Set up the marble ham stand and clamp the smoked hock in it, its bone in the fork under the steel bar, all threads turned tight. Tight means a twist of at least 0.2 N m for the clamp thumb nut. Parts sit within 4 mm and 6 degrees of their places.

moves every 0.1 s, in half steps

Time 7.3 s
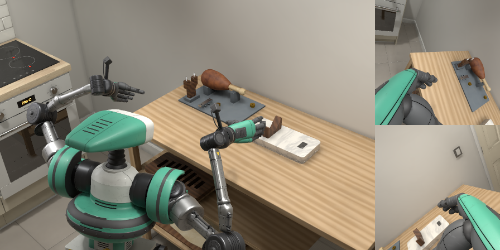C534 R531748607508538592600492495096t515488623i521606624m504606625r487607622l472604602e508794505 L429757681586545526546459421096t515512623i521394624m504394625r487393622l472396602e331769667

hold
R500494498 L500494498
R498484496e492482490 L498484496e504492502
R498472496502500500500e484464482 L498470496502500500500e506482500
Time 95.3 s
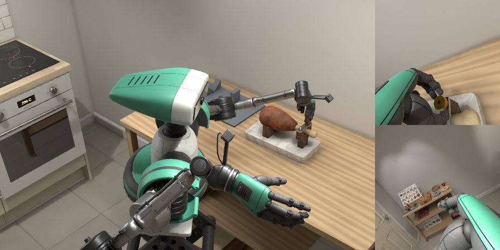C534 R546704461590538522527492404096t515488623i521606624m504606625r487607622l472604602e430736449 L605798678500600500461500408030t515476624i524430625m506430625r490460566l479460560e516777674

L500500500500498500500t500496500i500504500m500504500
L500500500
L500500500500498500500t500496500i500504500m500504500
L500500500500500500500t500496500i500504500m500504500
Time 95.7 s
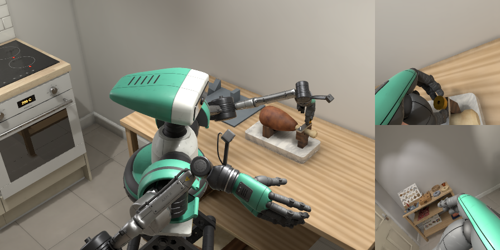C534 R547704461590538522527492404096t515488623i521606624m504606625r487607622l472604602e430736449 L605798678500600500462500407024t515472624i524434625m506433625r490460566l479460560e516777674

L500500500500514500500t501490497i499504499m500505498r500500499l500500499
L500498500500534500500t503474490i498512496m500512495r500500497l500500497
L500500500500566500500t504463482i497518493m499517491
L500498500500592500500t503467485i498517494m499515493r500500497l501500497
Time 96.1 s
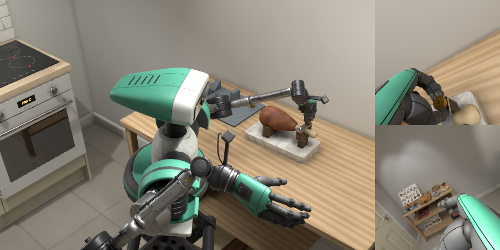C534 R547704460590538522527492404096t515488623i521606624m504606625r487607622l472604602e430736449 L605799678500600500439500421018t516468623i523435625m506436624r490460563l479460557e510776679

L500498500500604500500i498518494m499516493r500500497
L500498500500606500500t502470487i498517494m500515494l501499498
L500496500500608500500t502473489i498515495m500514495r500500497l500500498
L502498500498608500500t501476491i498513496m501512496l500500498
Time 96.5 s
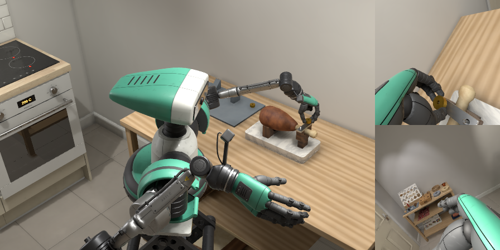C534 R546704461590538522527492404096t515488623i521606624m504606625r487607622l472604602e430736449 L604799678499600501401499488017t516468623i524436625m505436625r490460560l479460555e499770686

L502498500498606500500t501479493i498511497m501511496r500499497l500500498
L502498502498606498500t501482494i498510497m501509496l500499498
L500500502500606500500t500484495i498508498m500507497r500499498l500499498
L500500498500600500500t500489497i499505499m500505498
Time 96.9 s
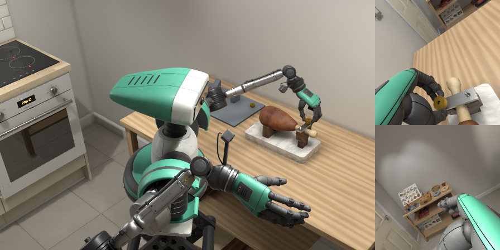C534 R546704461590538522527492404096t515488623i521606624m504606625r487607622l472604602e430736449 L605798678499600500416499554018t515469624i524436625m506436625r490459558l478459552e509770682

L500498496500564498500t500496499i500502499m500502499r500500501l500500501
L500498498500526498500t500499500i500499500m500499500
Lt500501500
L498498500500496502500i500498500m500498500l500501500
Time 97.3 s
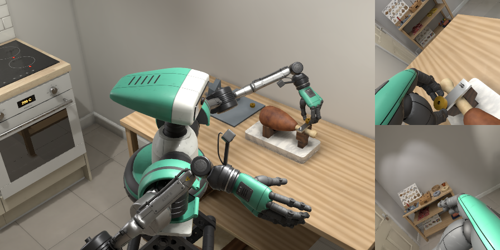C534 R547704461590538522527492404096t515488623i521606624m504606625r487607622l472604602e430736449 L605798678500600500444500583022t515471624i524434625m506434625r490459558l478459553e516769678

L498498500500462502500t500502500i500498500m500498500
L500498500502426500500t500503500i500496500m500496500
L498496500500410500500t500503499i500498500m500498500
L498494500500408498500t500503500r500500502l501500502
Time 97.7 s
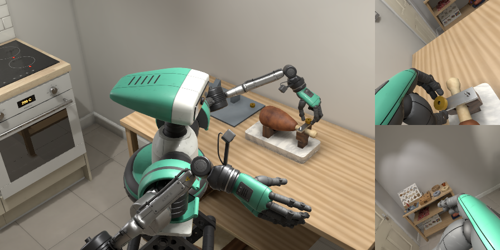C534 R547704461590538522527492404096t515488623i521606624m504606625r487607622l472604602e430736449 L605798678499600500413499549028t515474624i524431625m506431625r490459558l478460553e505770684

L500496498500408498500r500500504l501501504
L502498496498406498500i500499500l501500503
L502500498498406500500m500499500r500500503l500500502
L502502500500406500500r500500502l500500502
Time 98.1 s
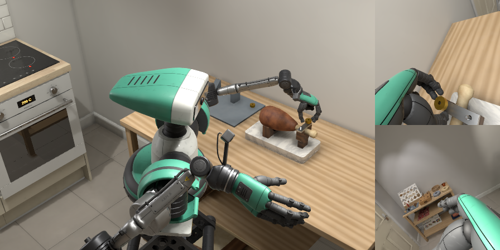C534 R546704461590538522527492404096t515488623i521606624m504606625r487607622l472604602e430736449 L604798678500600500402499481031t515476624i524431625m506431625r490459562l479460556e499768687

L502500500500406500500r500500502
L500502500500406500500r500500502l500500502
L500504500500406500500r500500502
L500504498500412500500l501500501
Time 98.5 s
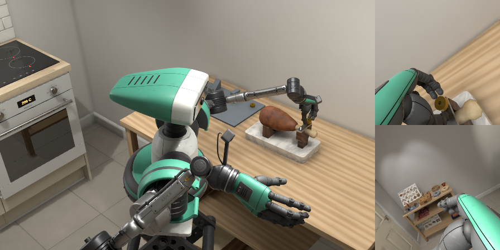C534 R546704461590538522527492404096t515488623i521606624m504606625r487607622l472604602e430736449 L605798678500600500431500428031t515476624i524430625m506430625r490459565l478461558e509774680

L500502498500446502500r500501501l501500501
L500500498500480502500
hold
hold
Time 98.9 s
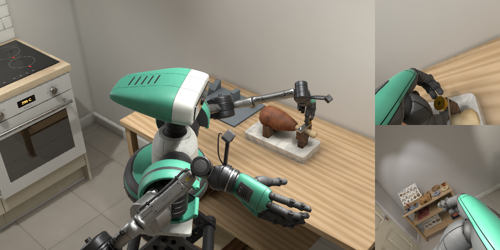C534 R547704460590538522527492404096t515488623i521606624m504606625r487607622l472604602e430736449 L605798678501600500458500409031t515476624i524430625m506430625r490460566l479461559e515776676

hold
hold
Lt500495500i500505500m500505500
L500500500500498500500
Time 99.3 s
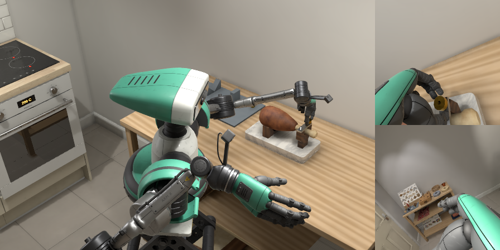C534 R547704460590538522527492404096t515488623i521606624m504606625r487607622l472604602e430736449 L605798678500600500458500409029t515475624i524431625m506431625r490460566l479461559e515776676

Lt500495500i500505500m500505500
L500500500500500500500t500499500i500501500m500501500
L500498498500514500500t501486496i499507498m500506497r500500499l500500499
L500498498500534500500t503472489i498513495m499513494r500500497l500500497
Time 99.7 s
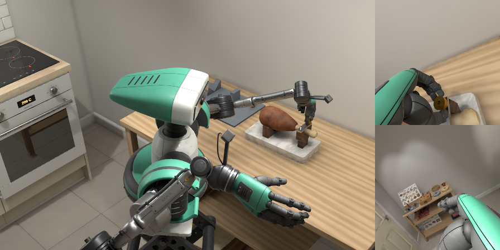C534 R547704461590538522527492404096t515488623i521606624m504606625r487607622l472604602e430736449 L605798677500600500455500411021t515471624i524435625m506435625r490460566l479461559e514776676

L500500500500564500500t503467486i497516494m499516493
L500498502500590500500t503471488m499514494r500500497l501500497
L498498502500602500500t503471488i498516495m500514494r500500497l501499498
L498498500500606500500t502472489i499515495m500513495r500500497l501499498
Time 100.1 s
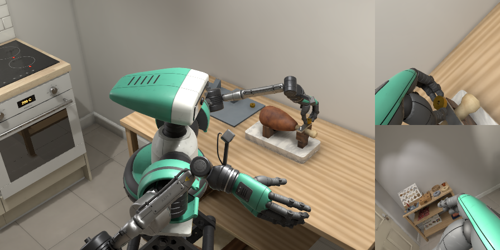C534 R546704461590538522527492404096t515488623i521606624m504606625r487607622l472604602e430736449 L604799678499600500412500452018t516469624i523436625m505436624r490460562l479460556e502771685

L500498500498606500500t502475490i499514495m500512495r500500497l500500498
L502498500498604500500t501478491i498512496m500511495r500500497l500500498
L502498500500604500500t501480493i498511497m500510496l500500498
L500498502500604498500t501482494i498509497m500509497r500499498l500499498
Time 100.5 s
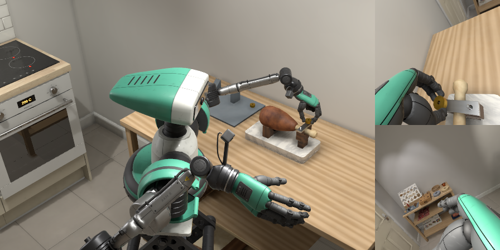C534 R546704461590538522527492404096t515488623i521606624m504606625r487607622l472604602e430736449 L604799678499600500402499519018t515469624i524436625m506436624r491460559l479460553e501768686

L500500502498604500500t501483494m500508497
L500500500500598500500t501487496i498507498m500506498
L500498496500564498500t500496499i500502500m500502499
L500498496500524500500t501500500i500499500m500499500r500501501l500501501
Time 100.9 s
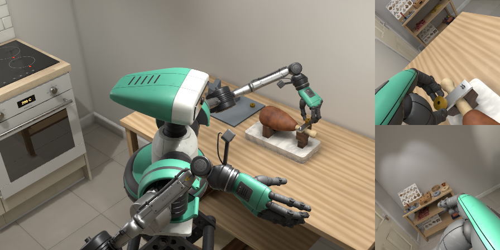C534 R547704461590538522527492404096t515488623i521606624m504606625r487607622l472604602e430736449 L605798678500600499442500581020t515471624i524436625m506436625r491459557l479459552e515768679

L498498498502506500500t500501500i501499500
L498498500502496500500t500501500i500498500m500498500
L498498502500462500500t500501500i500497500m500498500
L500496500500424500500t500502500i500497500m500496500
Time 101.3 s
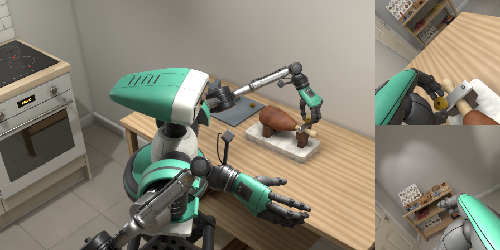C534 R547704460590538522527492404096t515488623i521606624m504606625r487607622l472604602e430736449 L605798678500600500434500575024t515473624i524434625m506433625r491460558l478460553e513769680

L498496500500408500500m500498500
L498496500500406500500t500502500r500500502l500500502
L500496498500406498500t500502500i500499500l500500503
L502498496500404498500m500499500r499499505
